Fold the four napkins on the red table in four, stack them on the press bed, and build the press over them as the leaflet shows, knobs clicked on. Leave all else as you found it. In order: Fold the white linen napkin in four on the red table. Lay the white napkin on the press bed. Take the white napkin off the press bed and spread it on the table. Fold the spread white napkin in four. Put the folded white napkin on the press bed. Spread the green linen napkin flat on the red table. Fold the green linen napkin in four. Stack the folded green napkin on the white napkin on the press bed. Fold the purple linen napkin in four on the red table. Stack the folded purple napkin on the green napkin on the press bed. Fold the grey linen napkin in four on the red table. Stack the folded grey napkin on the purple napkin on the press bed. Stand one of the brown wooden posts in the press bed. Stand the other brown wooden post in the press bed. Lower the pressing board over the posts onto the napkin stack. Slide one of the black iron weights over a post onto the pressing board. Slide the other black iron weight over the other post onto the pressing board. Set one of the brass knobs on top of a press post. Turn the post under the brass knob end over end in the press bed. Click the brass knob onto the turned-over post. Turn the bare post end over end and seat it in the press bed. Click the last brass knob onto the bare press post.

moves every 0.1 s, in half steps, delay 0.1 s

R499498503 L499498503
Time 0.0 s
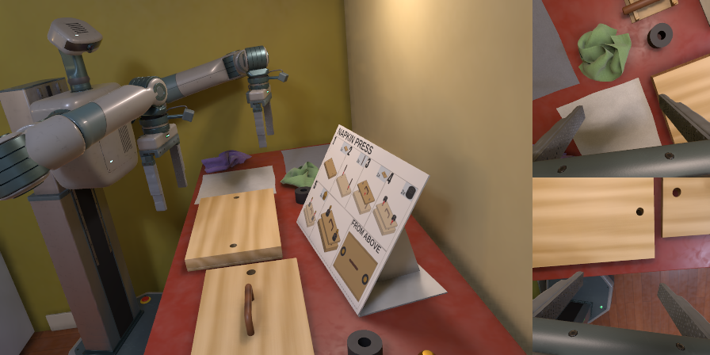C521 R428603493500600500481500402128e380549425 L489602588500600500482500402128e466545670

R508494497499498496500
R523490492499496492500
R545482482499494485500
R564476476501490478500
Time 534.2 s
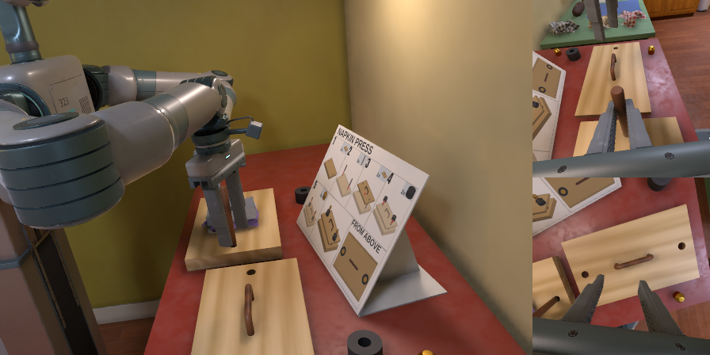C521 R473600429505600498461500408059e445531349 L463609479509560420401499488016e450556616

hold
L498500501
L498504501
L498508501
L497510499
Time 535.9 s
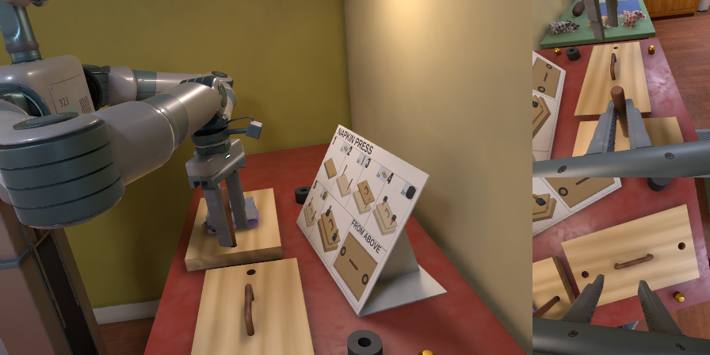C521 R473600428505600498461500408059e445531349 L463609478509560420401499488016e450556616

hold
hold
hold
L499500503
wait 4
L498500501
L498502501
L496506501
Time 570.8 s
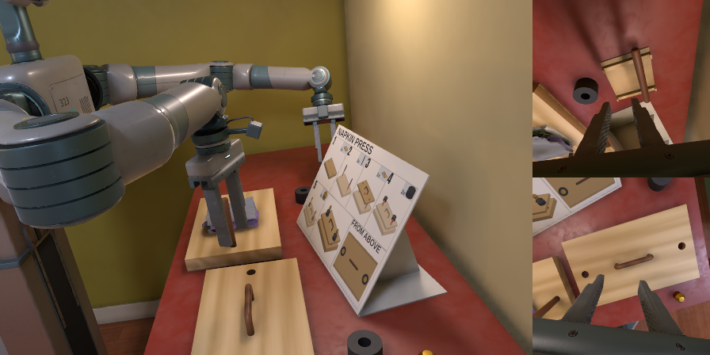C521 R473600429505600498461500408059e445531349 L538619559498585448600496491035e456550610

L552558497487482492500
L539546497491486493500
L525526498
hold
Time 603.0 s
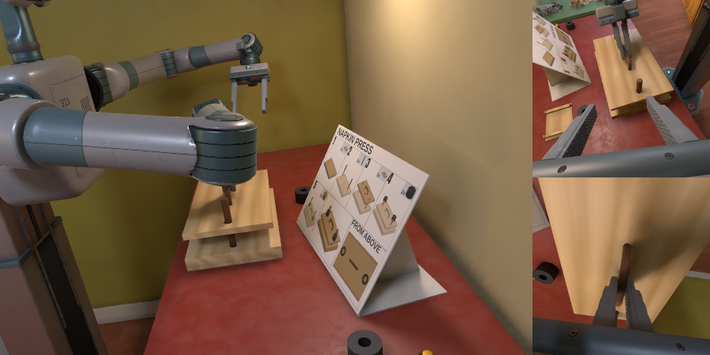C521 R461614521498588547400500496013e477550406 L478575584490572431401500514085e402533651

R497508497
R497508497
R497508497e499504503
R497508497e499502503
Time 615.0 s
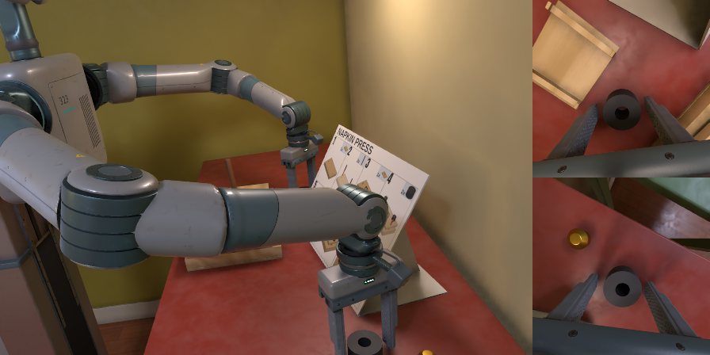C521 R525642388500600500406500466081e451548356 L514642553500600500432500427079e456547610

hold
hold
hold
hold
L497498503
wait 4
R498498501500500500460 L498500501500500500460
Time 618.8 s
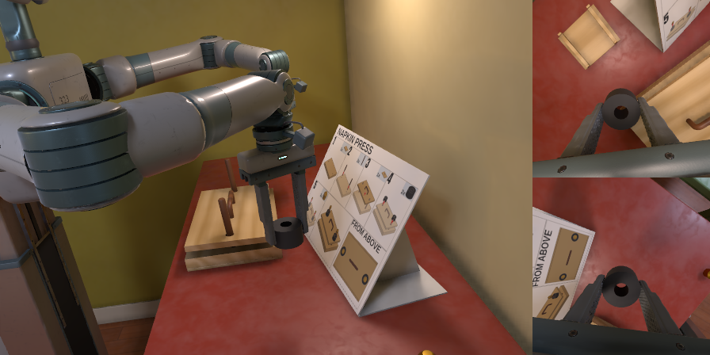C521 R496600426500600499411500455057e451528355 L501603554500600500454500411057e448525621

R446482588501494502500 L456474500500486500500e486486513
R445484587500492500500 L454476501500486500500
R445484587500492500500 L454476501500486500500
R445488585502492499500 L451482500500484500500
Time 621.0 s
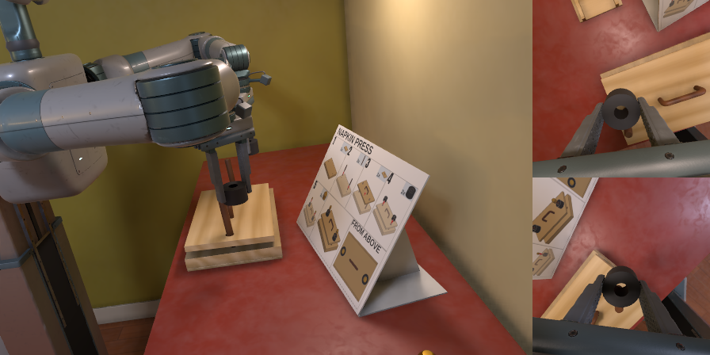C521 R471596467500600499417500444057e471525383 L476597553500600501483500402057e439522629

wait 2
R491494503 L487494500
R486494509 L478494503e492496507
R479494520502500499500 L466494505498500501500e485496512
R473494526 L458494508e479498518
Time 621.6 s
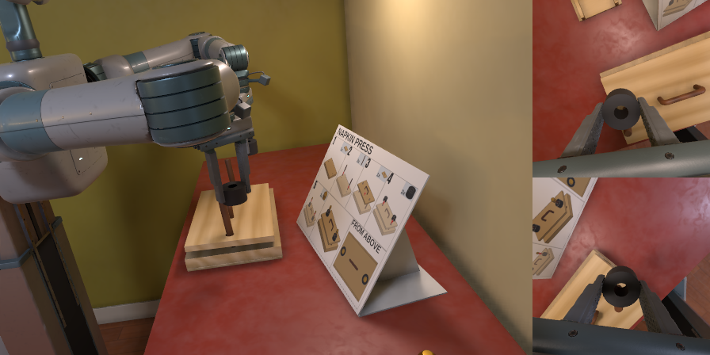C521 R470596468500600499417500444057e471525385 L474596554500600501483500402057e438522631

R471496531 L452496508e479504518
R471496531 L452496508e479502518
R473498533 L451496506e482504515
R472498531501500502500 L452498502e485500512
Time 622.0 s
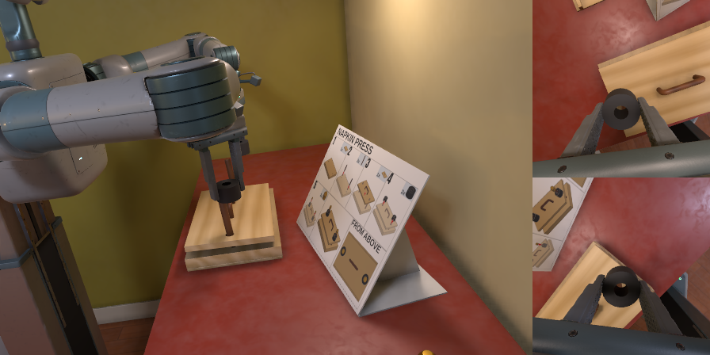C521 R466596474500600500417500444057e474525390 L467597555499600500483499402057e434522634

R474500528 L456498500e487504511
R475500526 L460500499e490504508
R480502522 L468500498e492504507
R484502516 L475502496e496500506
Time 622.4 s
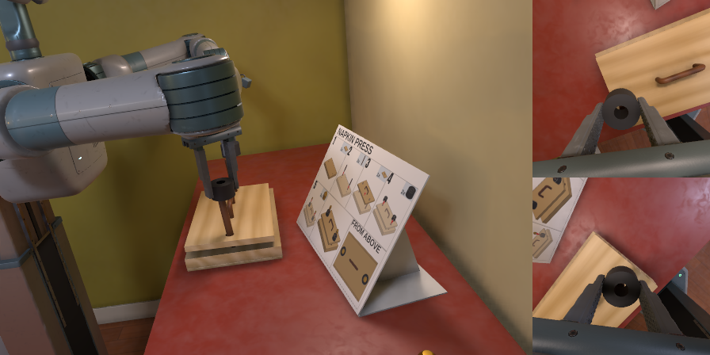C521 R462597479499600500417500444057e476525396 L460597556499600500483500402057e432523636

R491502510 L484500497
hold
hold
hold
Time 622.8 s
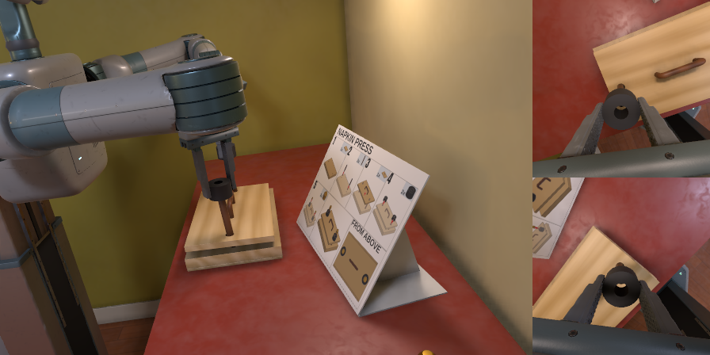C521 R461598480499600500417500444057e476526397 L458598556499600500483500402057e432523636

hold
R497496497 L497498497
R497502497 L497502497
R497506497 L497506497
R497510497 L499508496
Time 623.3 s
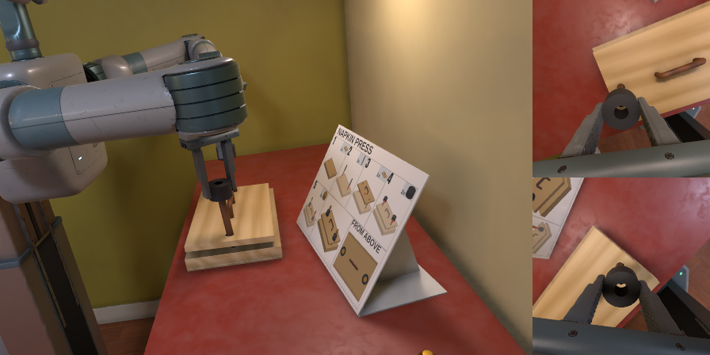C521 R461599480499600500417500444057e476527397 L458599556499600500483499402057e432523636

R497508497 L499508498499500498500
R497508499 L499508498
R497508499 L497508499
R497510499 L495510498
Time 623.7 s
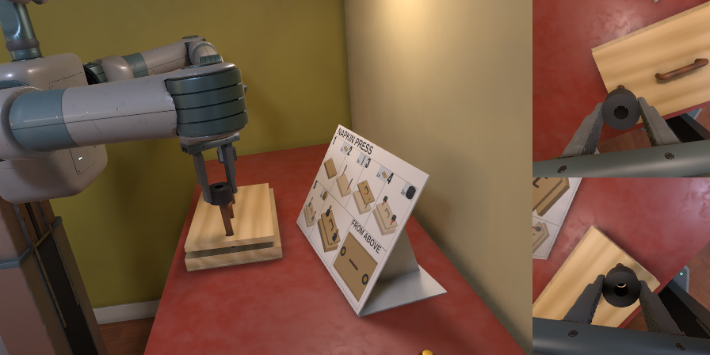C521 R461601480499600500417500444057e476528397 L458601555500600499483499402057e432525636

R497510497 L495510498
R497510497 L497510499
R499510496 L499508498
R499510498 L499508498
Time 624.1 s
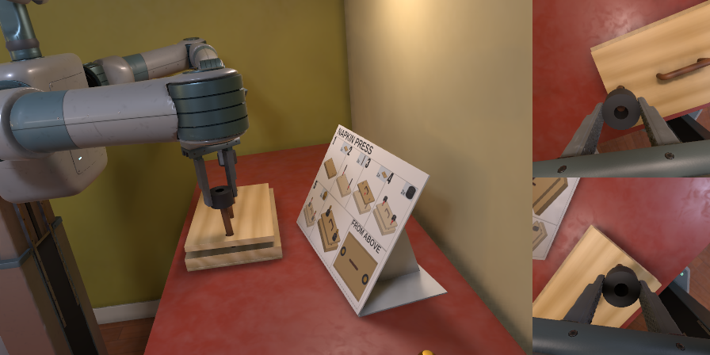C521 R461604480499600500417499444057e476530397 L458604556500600499483499402057e432526636

R499510498 L497508497
R497510499e501504496 L497510497
R497510497 L499510496
R497508497 L499510498
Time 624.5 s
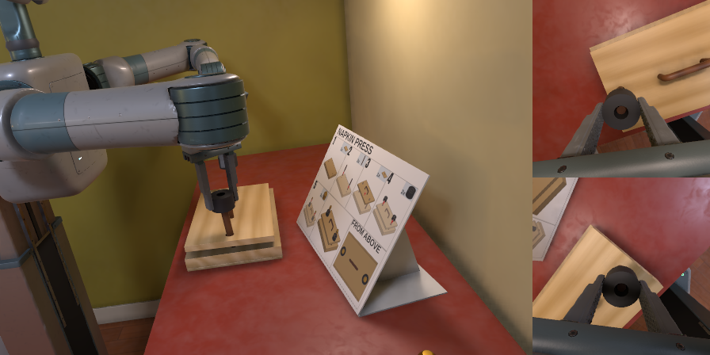C521 R461607480499600500417500444057e476532397 L458607555500600499483499402057e432528636

R497508499 L499508498
R497510499 L499508498500500500500
R497510499 L497508499
R497510497 L497508497
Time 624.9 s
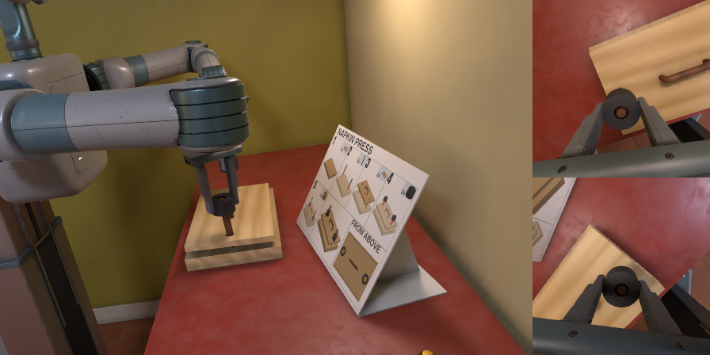C521 R461609480499600500417500444057e476533398 L458609556500600499483499402057e432529636

R499508496 L497508497
R499508496 L499508496
R499510498 L499510498
R497510499 L499510498
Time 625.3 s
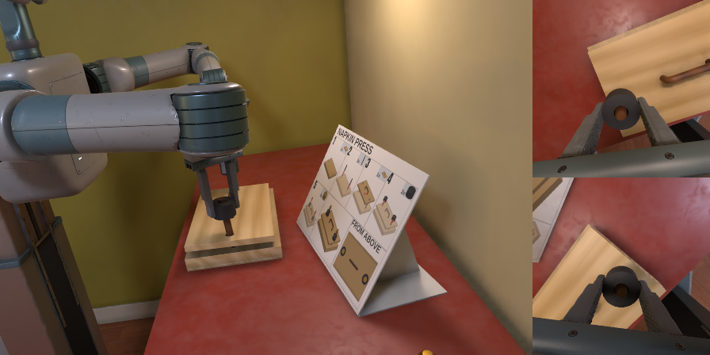C521 R461611480499600500417500444057e476535397 L458611555499600499483499402057e433530635

R497510499 L499510498
R497510499 L497508499
R499510496 L497508497
R499510496 L497508497
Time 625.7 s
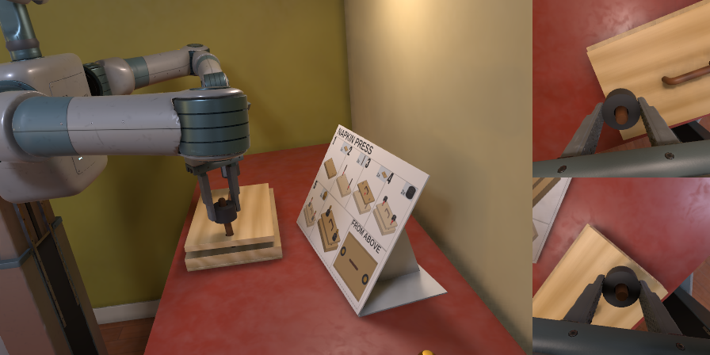C521 R461614480499600500417499444057e476537398 L458614555500600499483499402057e433532635

R499508496 L499510496
R497508499 L499508498
R497508499 L499508498
R497510499 L499508498
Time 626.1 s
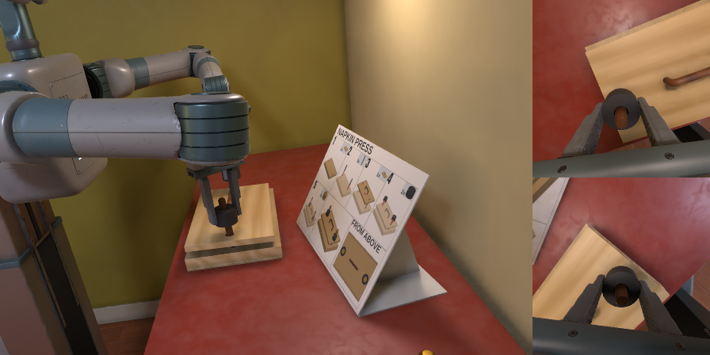C521 R461616480499600500417499444057e476538398 L459616555500600499483499402057e433533635

R499510498 L497510499
R499510498 L497510497
R497510499 L499508496
R497510497 L499508496
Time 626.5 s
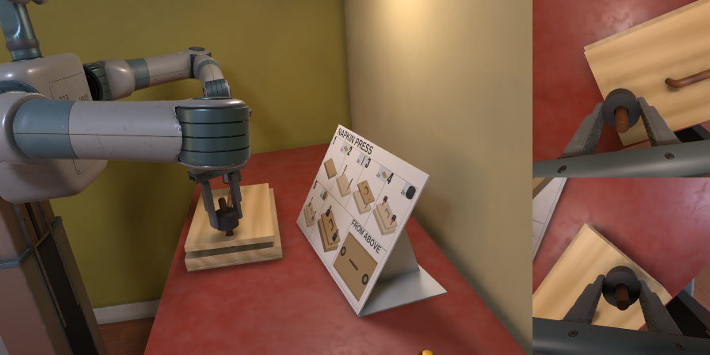C521 R461619480499600500417500444057e476540398 L459619555500600499483499402057e433535635

R497510497 L499508498e504498499
R497508499 L497510499
R497508499 L497508499
R497508499 L499508498
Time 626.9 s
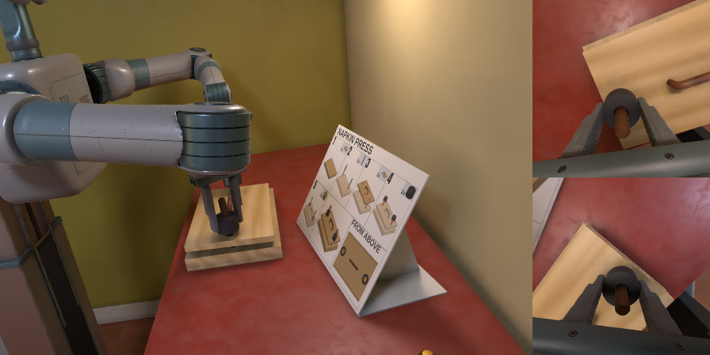C521 R461621480499600500417500444057e476542398 L459621555500600499483499402057e434535635

R499510498 L499508498
R499510498 L499510498
R497510497 L497510497
R497510497 L497510497
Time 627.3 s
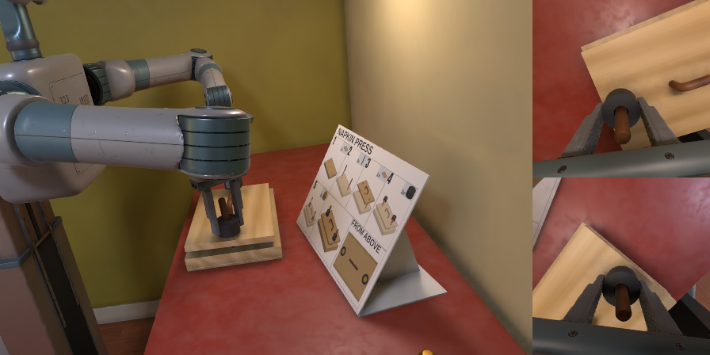C521 R462624480499600500417499444057e476544398 L459624555499600499483499402057e434537634

R497510497 L497508499
R497510499 L497508499
R497508499 L497506499
hold
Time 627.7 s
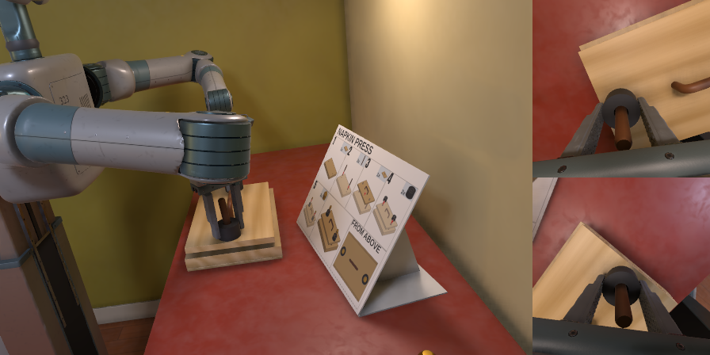C521 R461626480499600500417500444057e476545398 L459626555500600499483499402057e434538634

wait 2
R497500499 L497498497
L497502497
hold
R497500499
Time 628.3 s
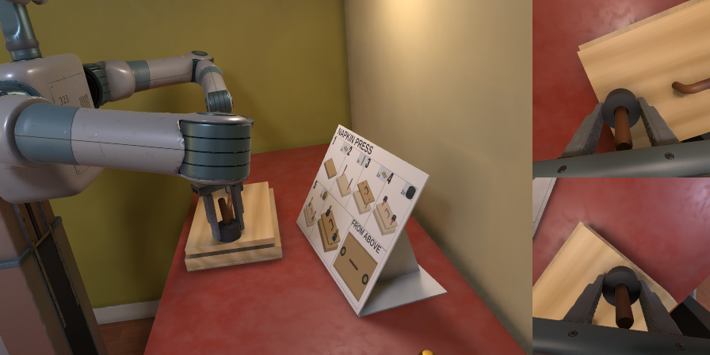C521 R462626480499600500417499444057e476546398 L459627555499600499483499402057e434538634

hold
hold
R497494499500500500500 L497494499
hold
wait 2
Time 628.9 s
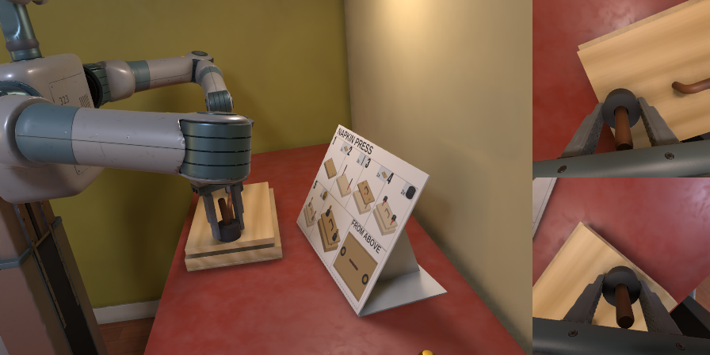C521 R461626480499600499417499444057e476545398 L459627555499600499483499402057e434538634

hold
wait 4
R497498499500500500519 L497498499500500500519
hold
hold
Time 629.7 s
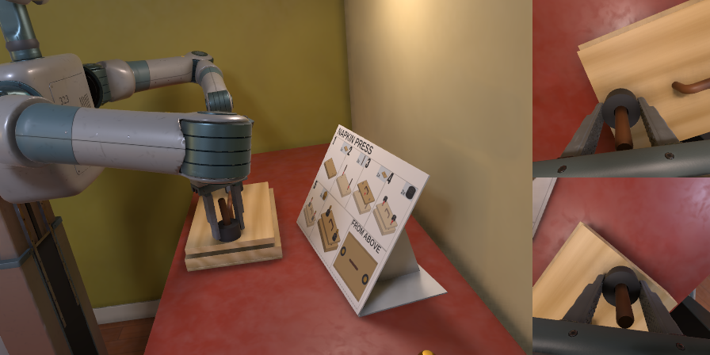C521 R461626480499600499417499444076e476545399 L459626555499600499483499402075e434538634

hold
hold
hold
hold
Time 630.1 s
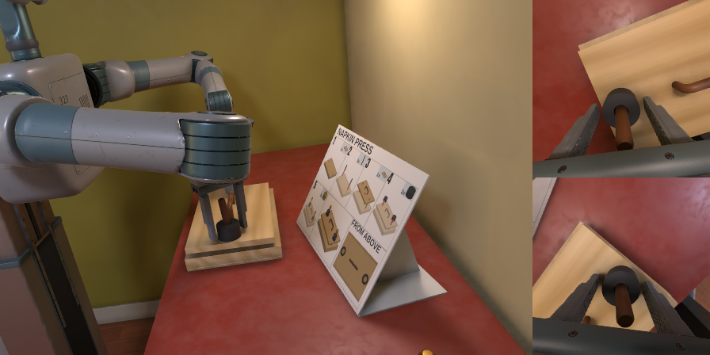C521 R461626480499600499417499444076e476545399 L459627555499600499483499402076e434538634

R497486497502500499500 L497484499
R499472496504500499497 L499468498
R499448496 L499444498
R499428496 L499426498
R497414497500500500500 L497414499
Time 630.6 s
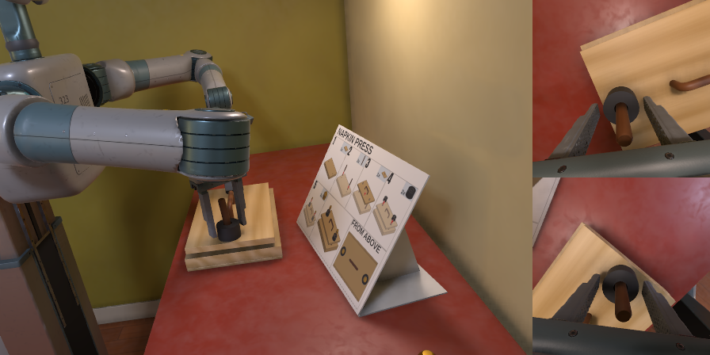C521 R462621480500600501417500444073e476541397 L459621555499600499483499402076e433535635

R497410497 L498410501500500500503
R499414496 L498414501
R499422498500500500497 L497422499e497454499
R499436496 L497436499
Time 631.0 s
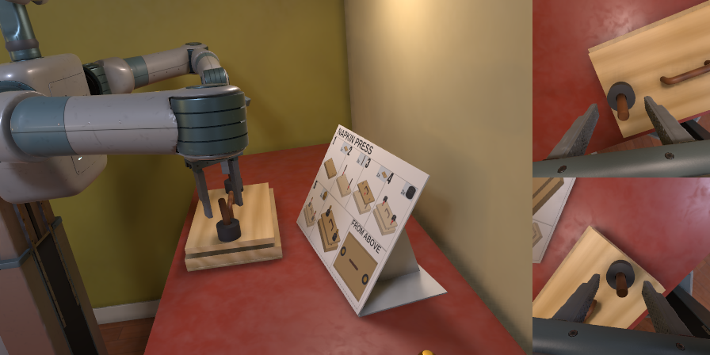C521 R461607480500600501417500444070e476532396 L459607556500600499483499402079e432528636

R497450497 L497450499
R497470497 L497470499
L497484499
hold
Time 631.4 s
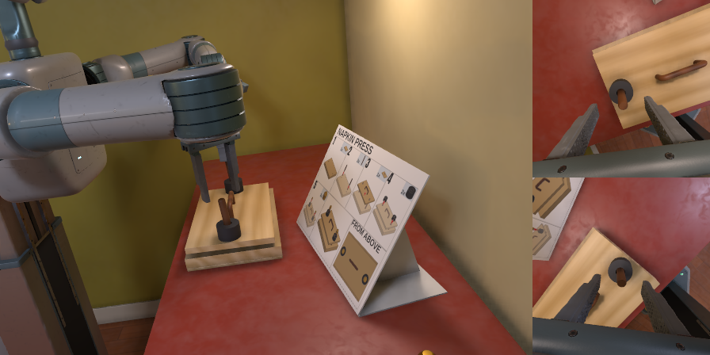C521 R461599480500600501417500444070e476528396 L459599556500600499483499402079e431524636

hold
hold
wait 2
R497496491 L501496502499506496500
R494492483500500500497 L504492507498514494500
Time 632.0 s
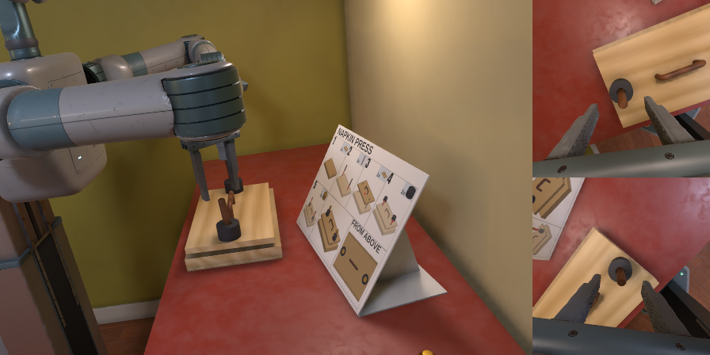C521 R461599479500600501417500444070e476528396 L459599556500600499482499402079e431524636

R490490470500498500500 L508488512497522491500
R486488460501498502500 L510486516495528487500
R486490452503496501500 L511486519495532485500
R484492448503496501500e475492441 L512486521494536483500
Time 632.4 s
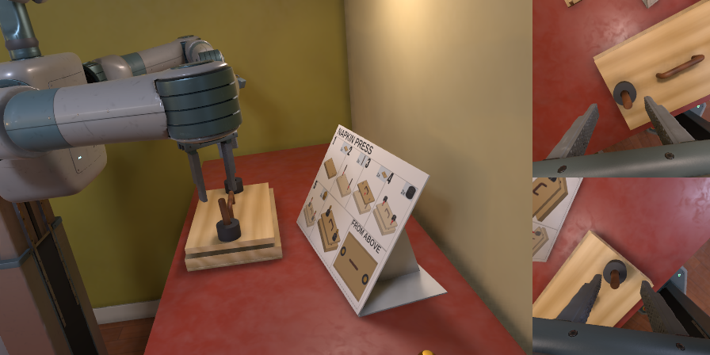C521 R460597474499600501418500443067e474527390 L461597559506600496468498405079e426524640

R483494445e473496441 L512486521494536483500
R482494441501496502496e470494438 L512488523494536483500
R483496438501496502500 L512488523494534483500
R482496436501496502500 L510492524494534483500
